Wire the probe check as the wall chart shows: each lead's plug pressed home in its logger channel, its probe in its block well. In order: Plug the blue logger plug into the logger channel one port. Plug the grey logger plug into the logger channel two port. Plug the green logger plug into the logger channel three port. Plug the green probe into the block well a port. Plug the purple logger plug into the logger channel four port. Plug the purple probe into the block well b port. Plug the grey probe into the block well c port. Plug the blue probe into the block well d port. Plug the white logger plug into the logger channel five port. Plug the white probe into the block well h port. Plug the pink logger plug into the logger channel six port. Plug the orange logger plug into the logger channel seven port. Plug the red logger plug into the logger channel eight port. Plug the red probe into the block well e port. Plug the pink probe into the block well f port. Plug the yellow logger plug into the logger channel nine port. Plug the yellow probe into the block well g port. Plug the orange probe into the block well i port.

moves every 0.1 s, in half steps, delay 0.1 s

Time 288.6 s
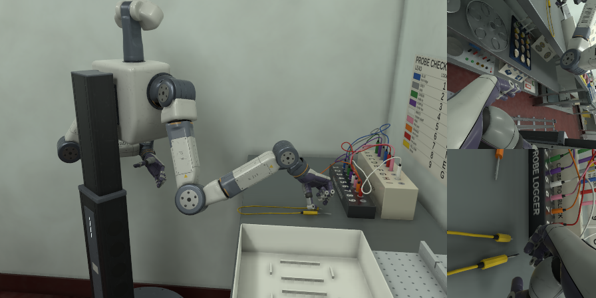C518 R580643526529586459574507567025t516519607i516575607m506544574r490540566l479539559e477634526 L426646612476504403413454520096t515512623i521394624m504394625r487393622l472396602e341628632

R502534499
R502526499500500500500
R497514493
R496506484
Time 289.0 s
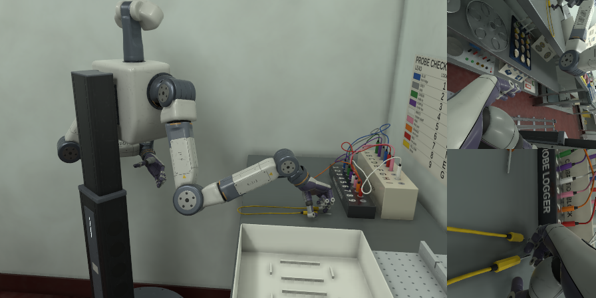C518 R580649526529586459574507567025t516519607i516575607m506544574r490540566l479539559e475635528 L426646612476504403413454520096t515512623i521394624m504394625r487393622l472396602e341628632

R492500473
R489500468
R484500463i500499501
R479500468
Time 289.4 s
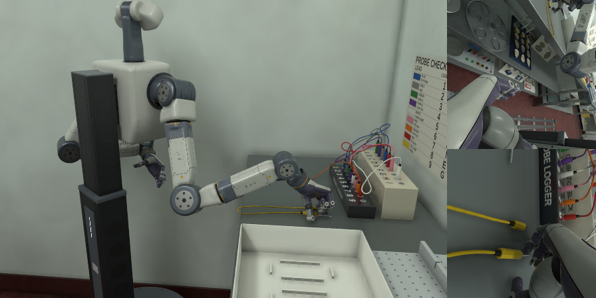C518 R579650521529586459574507567025t516519607i516575607m506544574r490540566l479539559e474634526 L426646612476504403413454520096t515512623i521394624m504394625r487393622l472396602e341628632

R477502475
R483500483
R491488493
R499474503
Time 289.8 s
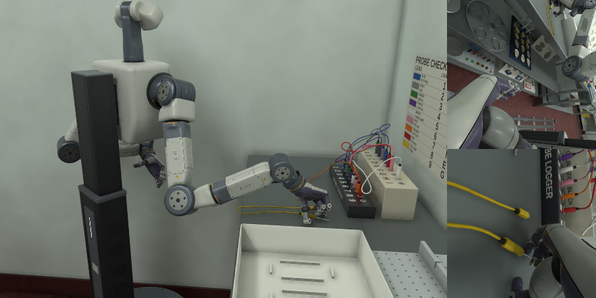C518 R575649517529586459574507567025t516519607i516574608m506544574r490540566l479539559e470634523 L426646612476504403413454520096t515512623i521394624m504394625r487393622l472396602e341628632

R501456514499496498500
R500450522498490494500
R498458533495478487500e492498497
R496472540492468480500
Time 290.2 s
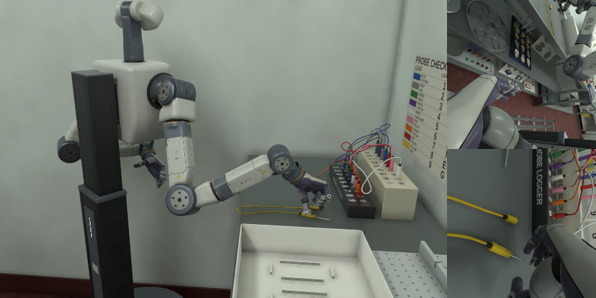C518 R575642519533585459571506570025t516519607i516574608m506544574r490540566l479539559e471633522 L426646612476503403413454520096t515512623i521394624m504394625r487393622l472396602e341628632

R495484547491460476500
R495486547490458474500
R497488546492458473500
R497490546491458471500
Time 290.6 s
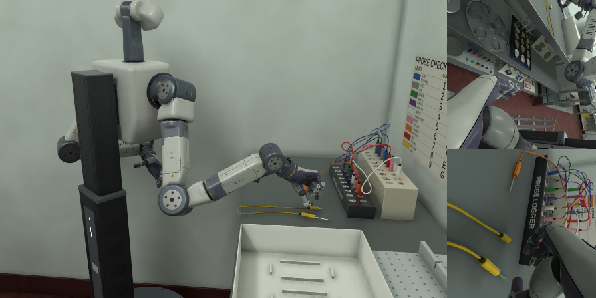C518 R575637528556576466552501586025t516519607i516574608m506544574r490540566l479539559e465633521 L426646612476503403413454520096t515512623i521394624m504394625r487393622l472396602e341628632

R497494542491458471500e467492487
R497500537490458474500e473492485
R499506526492466480500e481490484
R500510517493474483500
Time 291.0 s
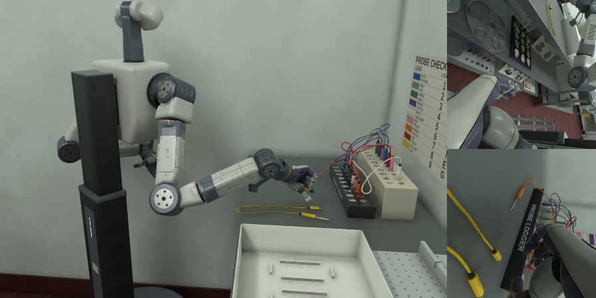C518 R575636537576562479526500596025t516519607i516574608m506544574r490540566l479539559e459631518 L426646612476504403413454520096t515512623i521394624m504394625r487393622l472396602e341628632

R501508508498486490500
hold
R501502502500498500500
R500500500
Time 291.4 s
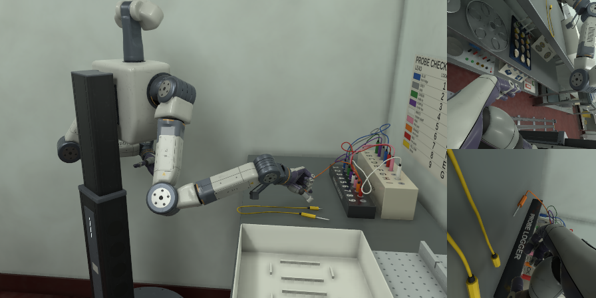C518 R575637539581557485518500598025t516519607i516574608m506544574r490540566l479539559e457630516 L426646612476504403413454520096t515512623i521394624m504394625r487393622l472396602e341628632

hold
R504506499t501504500i501495500
R510518498500498500500
R514528499t500504500i500495500
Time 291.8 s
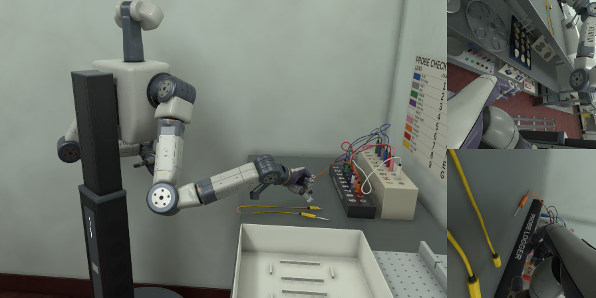C518 R576638538581557485518500598022t517521607i517571608m506544574r490540566l479539559e457630516 L426646612476504403413454520096t515512623i521394624m504394625r487393622l472396602e341628632

R516532498500498500500t500503500i500495500
R514534497t500503500
R507532497
R502530499t500503500
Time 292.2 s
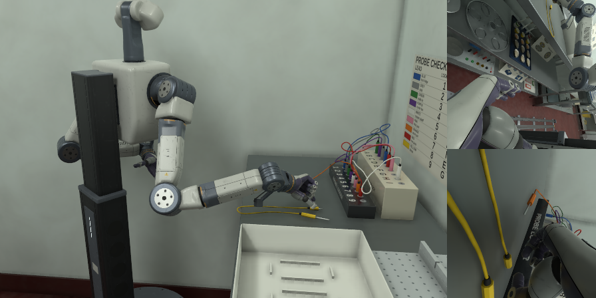C518 R579644538581557486516500599015t517525607i517566608m506544574r490540566l479539559e459630516 L426646612476504403413454520096t515512623i521394624m504394625r487393622l472396602e341628632

R500526500t500499499i500498499
R500520500t500502499i501495498m500500498r500500499l500500499
R500516500t500500499i500498499m500500499r500499500l500501500
R500512500t501504499i501497499m500500498r500500499l500501499
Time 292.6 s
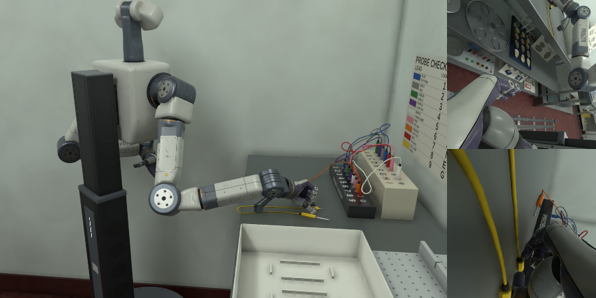C518 R579649538581557486516500599011t517527606i518563607m506544573r490540565l479539559e458631517 L426646612476504403413454520096t515512623i521394624m504394625r487393622l472396602e341628632

Rt500501501i499503501m500500501r500500501l500500501
hold
hold
Rt501499501i500503501m500500501
Rt501504501i500496501
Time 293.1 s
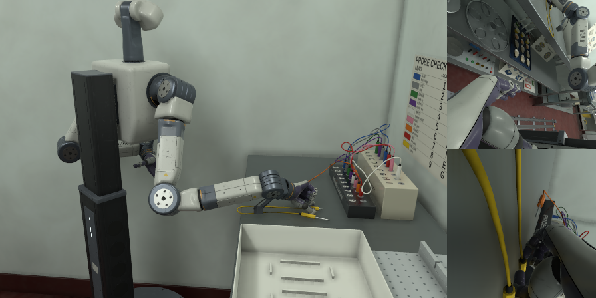C518 R579649538581557486516500599010t517529606i518565607m506543574r490540566l478539560e458631518 L426646612476504403413454520096t515512623i521394624m504394625r487393622l472396602e341628632

R500502500
R500500500t501504500
Rt501503500i501494500
Ri501494500
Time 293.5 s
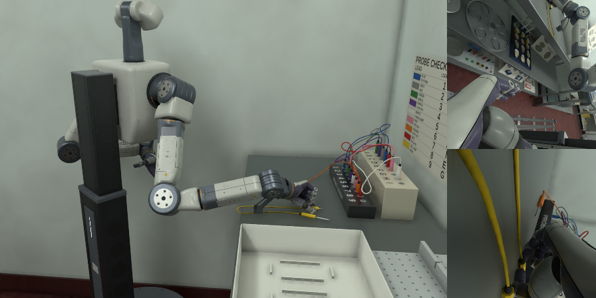C518 R579649538581557486516500599005t517533607i518562608m506543574r490540566l478539560e458631518 L426646612476503403413454520096t515512623i521394624m504394625r487393622l472396602e341628632

Ri501494500
Rt501501498i501496497
Rt501509494i502490493m500500497r500500497l500500498
Rt502517489i503484488l501500497
